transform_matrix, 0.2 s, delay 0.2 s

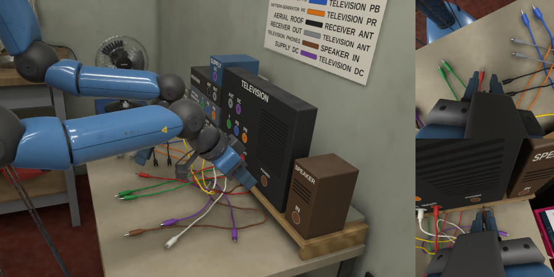R 589 -160 896, 67 -1 -74, -1 -100 0, 11. L 414 112 842, -28 21 -94, 60 80 0, 27. Base. Camera 235 -730 1308, 36 83 -43, 92 -38 5
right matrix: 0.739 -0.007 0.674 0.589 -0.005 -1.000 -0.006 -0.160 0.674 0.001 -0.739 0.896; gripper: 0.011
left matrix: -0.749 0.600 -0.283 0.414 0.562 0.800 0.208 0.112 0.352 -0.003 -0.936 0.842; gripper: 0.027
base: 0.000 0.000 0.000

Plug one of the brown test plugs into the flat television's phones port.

right matrix: 0.732 -0.007 0.681 0.606 -0.009 -1.000 0.000 -0.141 0.681 -0.006 -0.732 0.881; gripper: 0.000
left matrix: -0.641 0.647 -0.412 0.421 0.545 0.762 0.349 0.103 0.540 -0.001 -0.842 0.809
